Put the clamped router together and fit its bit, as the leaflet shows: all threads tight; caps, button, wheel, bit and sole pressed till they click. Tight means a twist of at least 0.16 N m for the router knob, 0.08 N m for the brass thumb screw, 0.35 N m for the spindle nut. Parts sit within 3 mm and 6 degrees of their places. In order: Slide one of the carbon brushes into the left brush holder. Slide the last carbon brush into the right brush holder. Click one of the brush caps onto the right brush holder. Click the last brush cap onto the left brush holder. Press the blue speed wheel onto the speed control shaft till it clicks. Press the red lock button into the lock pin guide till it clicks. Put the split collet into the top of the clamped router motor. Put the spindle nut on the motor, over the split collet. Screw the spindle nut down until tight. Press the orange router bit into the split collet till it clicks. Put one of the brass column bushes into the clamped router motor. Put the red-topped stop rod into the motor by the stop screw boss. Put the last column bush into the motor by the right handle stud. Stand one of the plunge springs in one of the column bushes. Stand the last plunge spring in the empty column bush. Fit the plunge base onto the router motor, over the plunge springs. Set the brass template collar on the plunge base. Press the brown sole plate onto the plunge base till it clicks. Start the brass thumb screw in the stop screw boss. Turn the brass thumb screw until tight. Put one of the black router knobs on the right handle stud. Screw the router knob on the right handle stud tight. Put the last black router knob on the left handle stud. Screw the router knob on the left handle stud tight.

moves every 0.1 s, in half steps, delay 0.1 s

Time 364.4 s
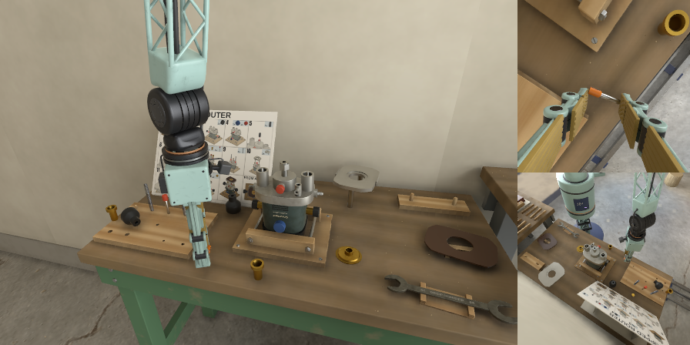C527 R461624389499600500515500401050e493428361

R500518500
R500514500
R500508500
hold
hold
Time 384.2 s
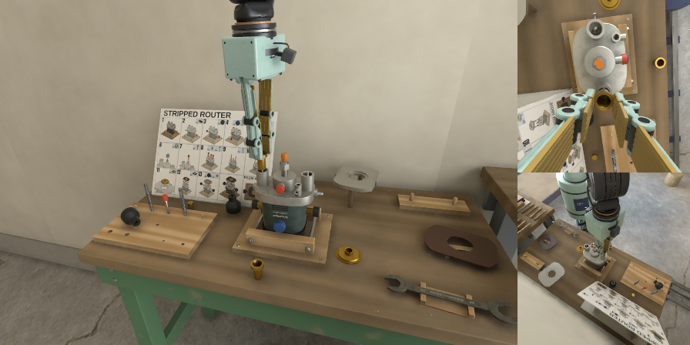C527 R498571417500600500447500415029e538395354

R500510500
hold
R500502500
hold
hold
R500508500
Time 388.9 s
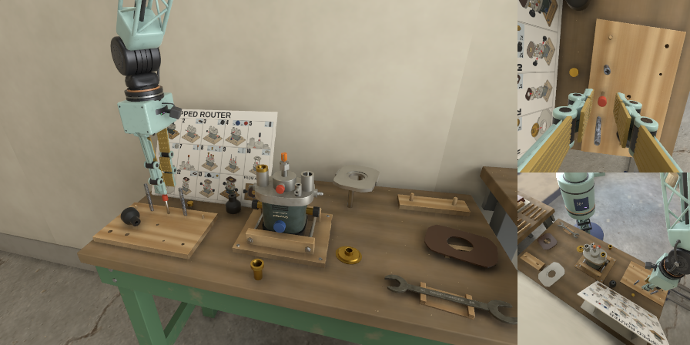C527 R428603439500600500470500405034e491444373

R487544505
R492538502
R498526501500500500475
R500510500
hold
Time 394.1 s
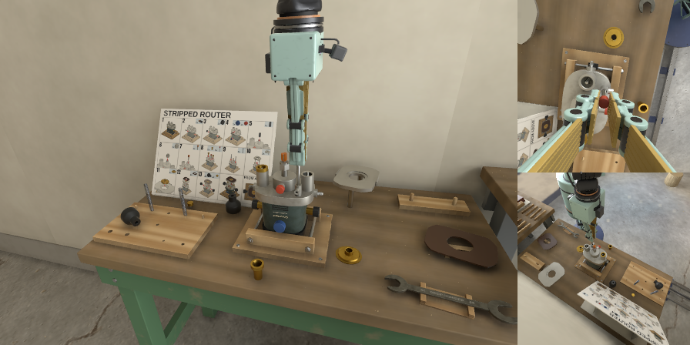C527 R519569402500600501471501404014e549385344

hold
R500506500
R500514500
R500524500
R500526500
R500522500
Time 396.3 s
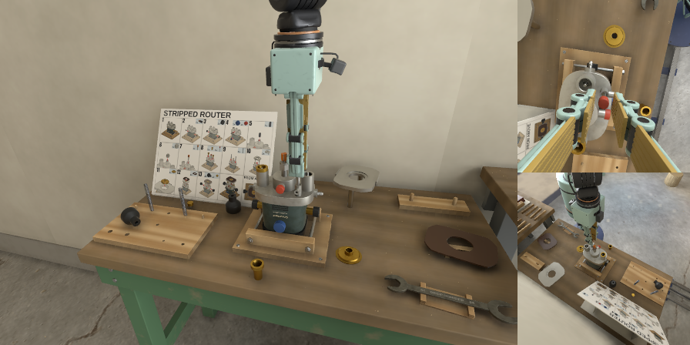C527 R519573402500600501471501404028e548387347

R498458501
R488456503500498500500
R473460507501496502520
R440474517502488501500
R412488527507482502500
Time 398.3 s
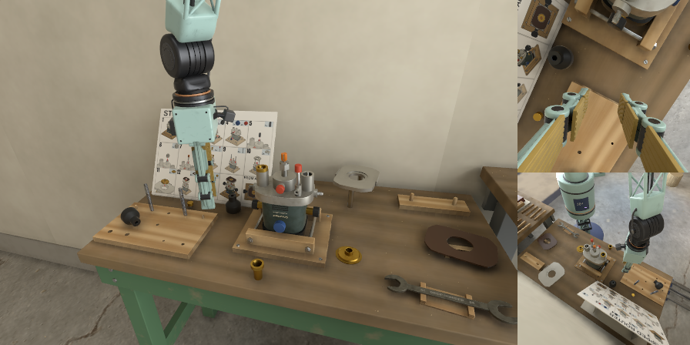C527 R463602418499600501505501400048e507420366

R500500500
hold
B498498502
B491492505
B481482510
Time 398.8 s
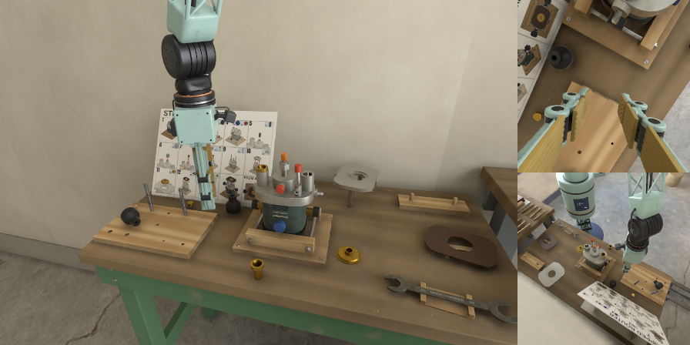C527 R464602417499600501505501400048e509420365

B471473516
B462466521
B456462524
B451459526
B450459526
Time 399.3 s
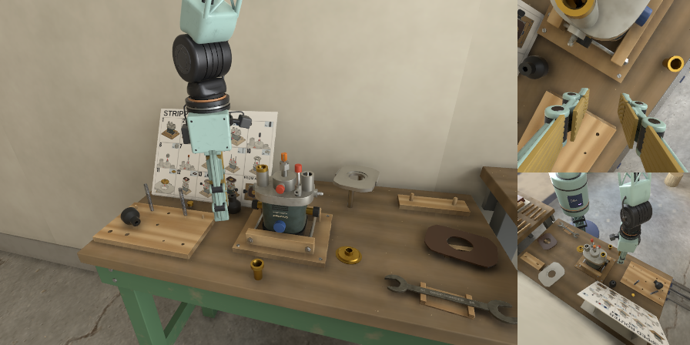C527 R478602398499600501513501401048e527420350

B451461526
B454466524
B460472521
B469478516
B479485510
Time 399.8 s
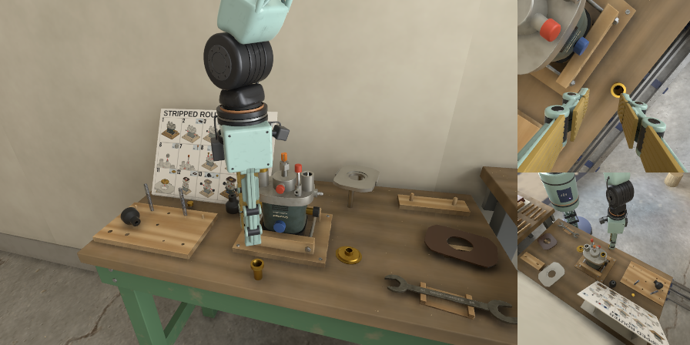C527 R493602379498600502520502402048e546420333

B490494505
hold
hold
hold
hold
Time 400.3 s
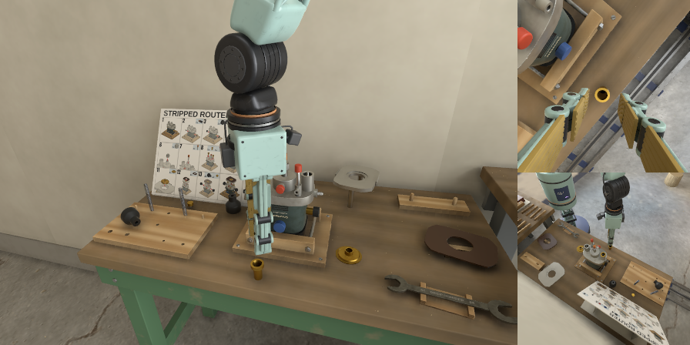C527 R496602376498600502522502402048e548420332

hold
R500508500
R502516501
R502528501498500499500
R502534501
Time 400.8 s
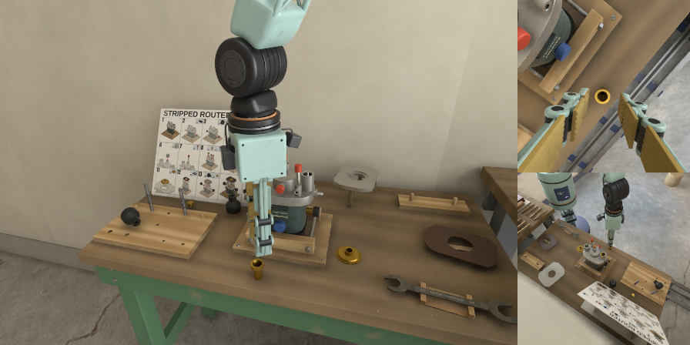C527 R496605376499600501522501402048e547422333

R502530501499500498500
R502518501499500498500
hold
R501504502
hold
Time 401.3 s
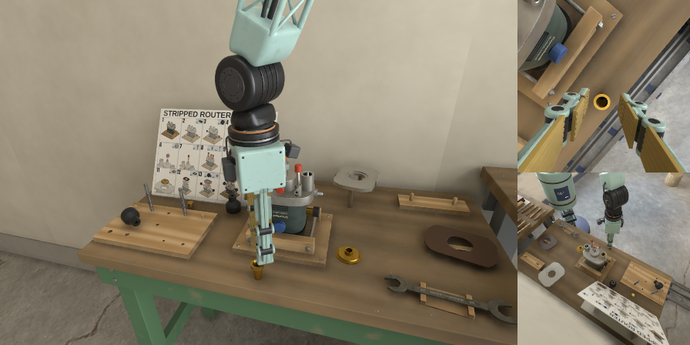C527 R496610376500600500522500402048e545426335

R500500500
R499500498
R493508498
R487520499
R485532500
R487538499
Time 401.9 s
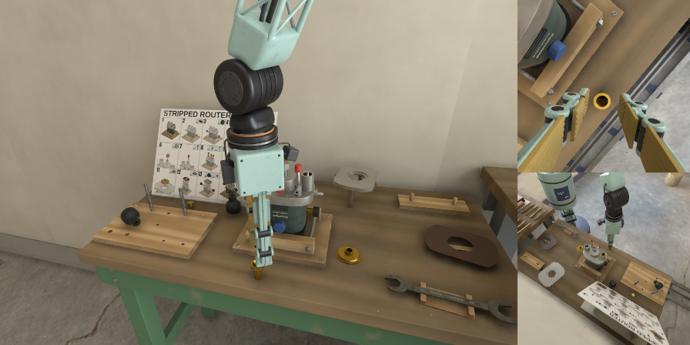C527 R494613376500600500522500402048e543429336

R491532498
R498522499501500502474
hold
hold
hold
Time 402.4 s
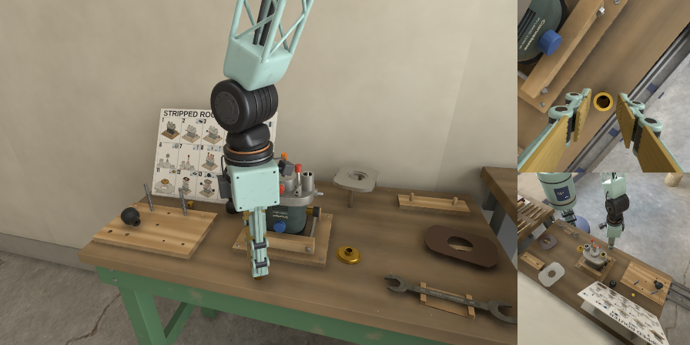C527 R494618376500600500522500402029e541432337

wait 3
R500500500500500500490
hold
hold
R500490500
R500480500
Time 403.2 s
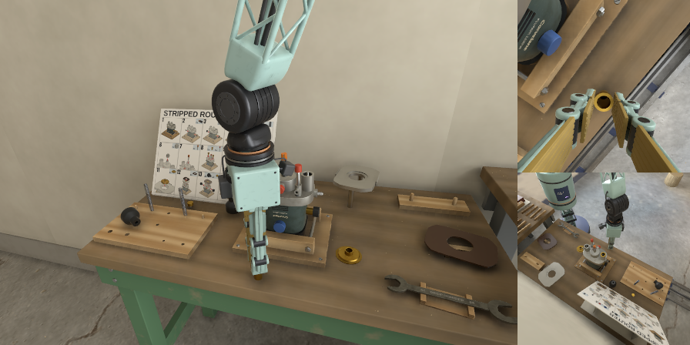C527 R493618376500600500522500402028e541432337

R500470500
R499464502
R501456504
R505444505500500500500
R509418510503500503500
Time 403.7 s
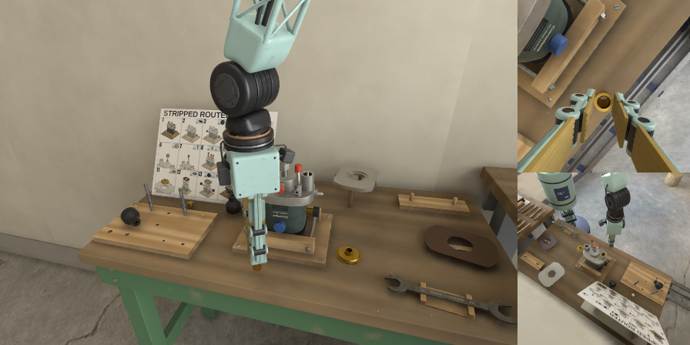C527 R494609376499600500522500402028e545425334

R514388515505500505500
R519372518506500507500
R521368519506500507500
R523368525506500507500
R528366528508500506500
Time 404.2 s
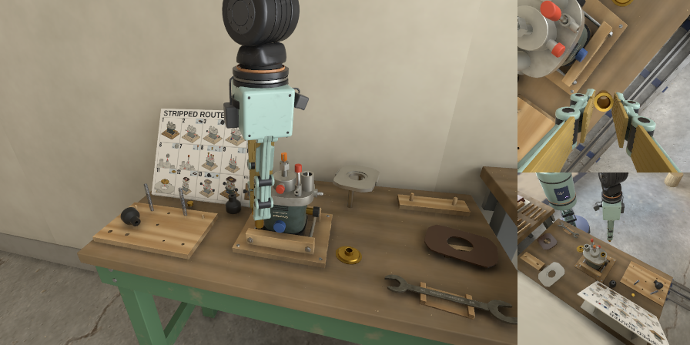C527 R498578381492600506522508403028e564402323

R535374539507500504500
R548386550505500503500
R566424572501502498500
R585466588496502493500
R588512593493500489500
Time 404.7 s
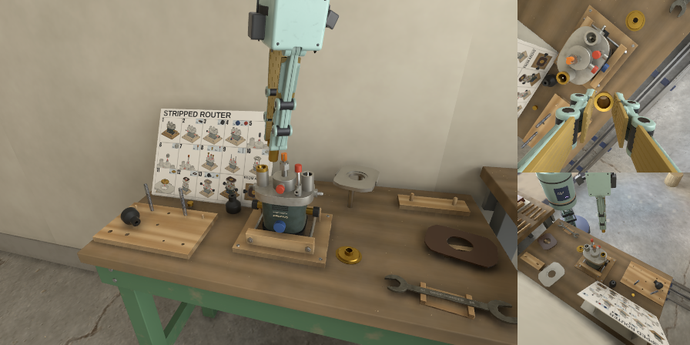C527 R511551394489599510521512403028e583391321

R582540584490500486500
R551566555491500488500
R525582526493500487500
R508570508497500490500
R502546501498500494500
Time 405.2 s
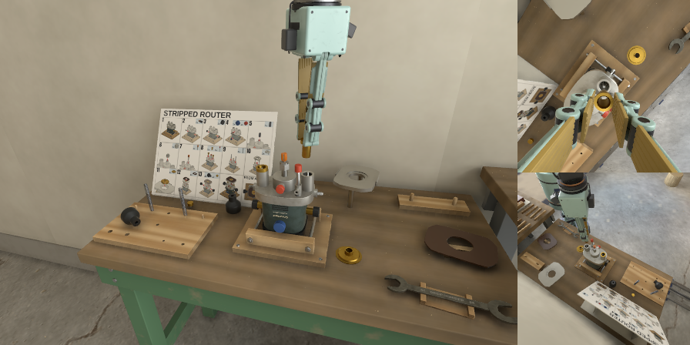C527 R525564408498600500522500402028e580402338

R502520499
hold
hold
hold
hold
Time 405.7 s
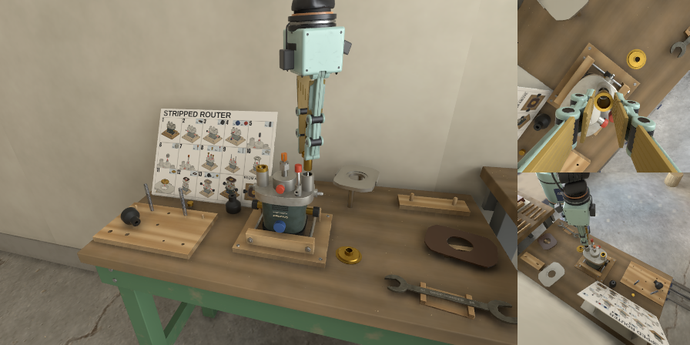C527 R526568409499600500522500402028e579404339

hold
hold
R498500501
hold
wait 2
R500506500
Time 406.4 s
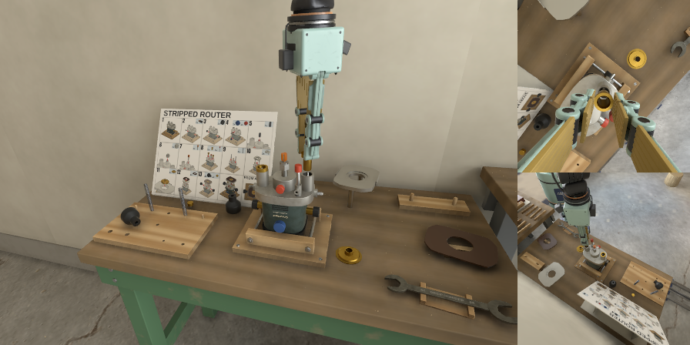C527 R525568409499600500522500402028e579404339

R500512500
R500514500
R502512499
R502510499
R500510500
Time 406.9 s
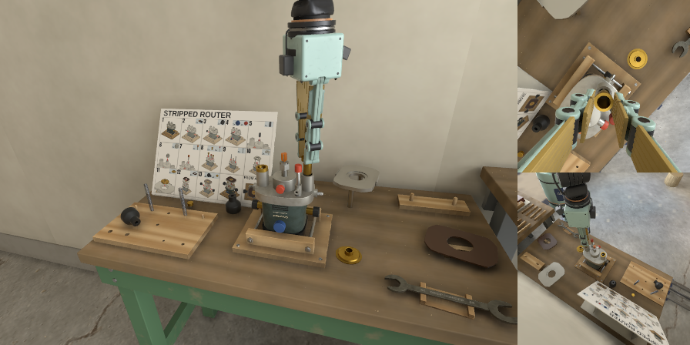C527 R525571409499600500522500402028e578405340

R500506500
hold
hold
R500508500
R500518500
R500530500
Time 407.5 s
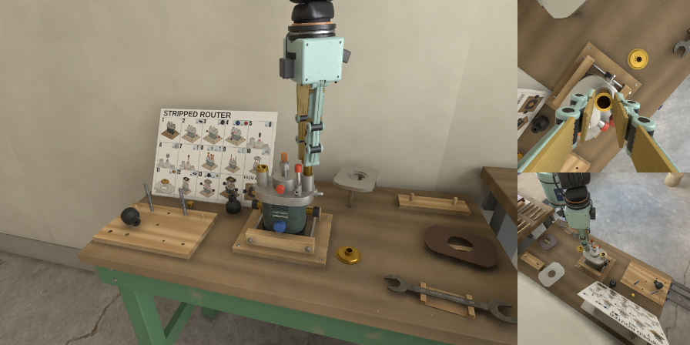C527 R526573409499600500522500402028e577407341

R500534500
R500528500
R500516500
R500506500
hold
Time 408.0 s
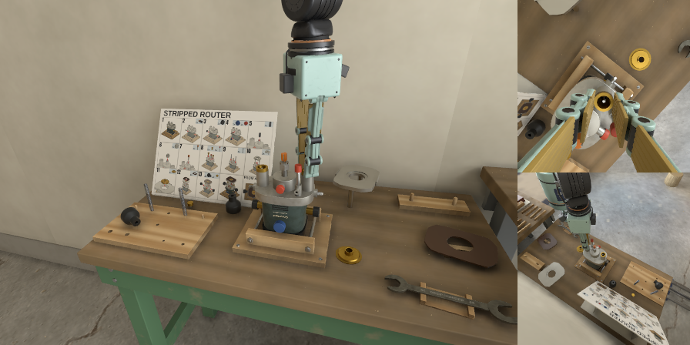C527 R525579409499600500522500402028e575410344

hold
R500502500500500500513
hold
hold
hold
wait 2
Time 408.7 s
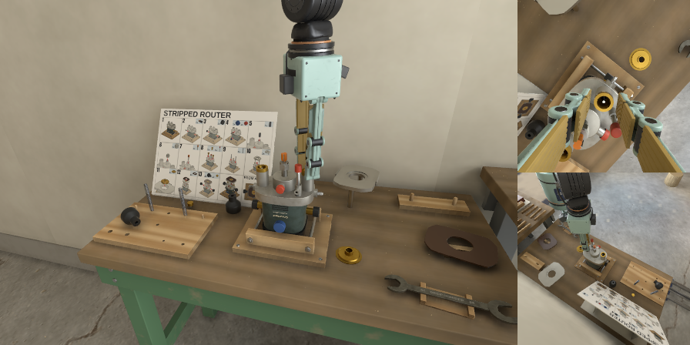C527 R525580409499600500522500402042e575410344

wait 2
R500490500
R500480500
R500468500
R500462500
R500454500
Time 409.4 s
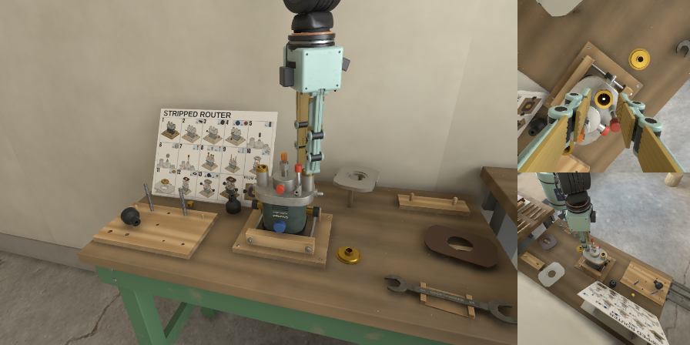C527 R525572409499600500522500402042e577407341

R498450501
R486456504501494498500
R468462510505484497487
R433476519511468495500
R402488529516454492500
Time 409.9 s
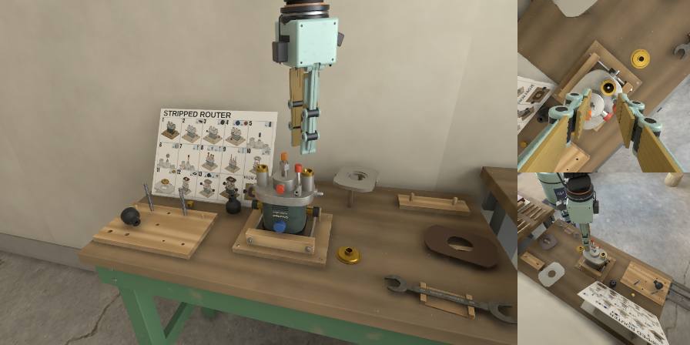C527 R516563412501600505538504407029e576404337

R379496533522446488500
R369500536526442489500
R365500539527442491500
R367504538526442489500
R368514540526444489500
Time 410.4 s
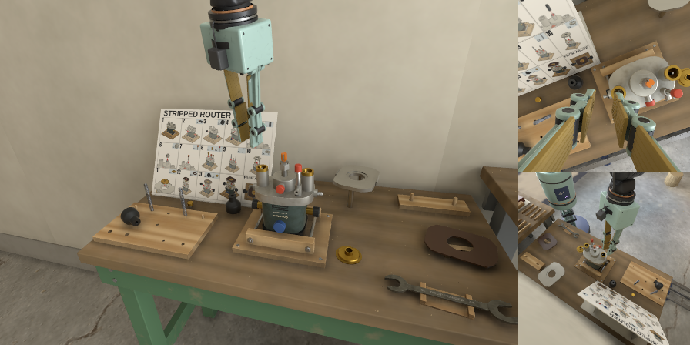C527 R486562421505597523576511436029e555416334

R369528538526448489500
R377550536524450488500
R384568532524454488500
R394584531522458488500
R404590529520462489500
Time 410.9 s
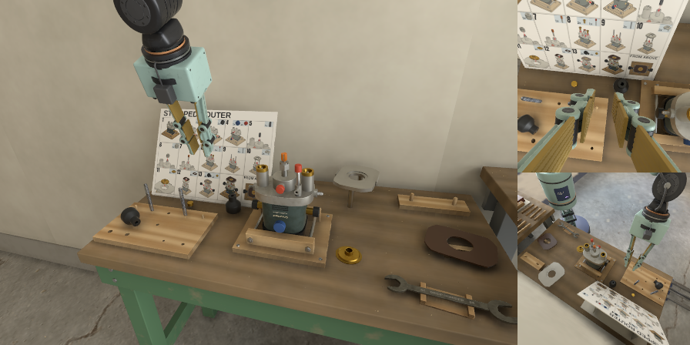C527 R452578430505591542598505479029e533439334

R422586524516468492500
R437574518513476495500
R458552513512484497500
R475536508508488500500
R488516503
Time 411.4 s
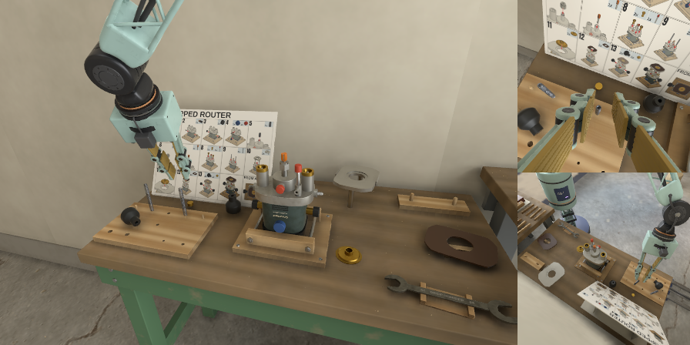C527 R440592434503587549600499494029e521458335

hold
hold
hold
R501514502500500500500
R501530502
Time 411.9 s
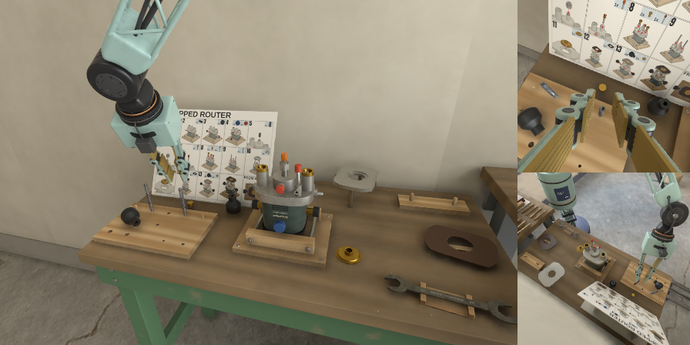C527 R440593434502587550600501496029e521458336

R499548502
R498550501
R498542501
R500526500500500500471
R502512499
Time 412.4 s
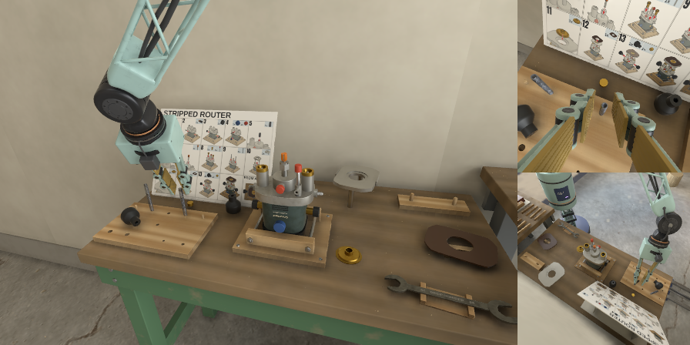C527 R439604434502587550600500495029e519465337

hold
hold
hold
hold
hold
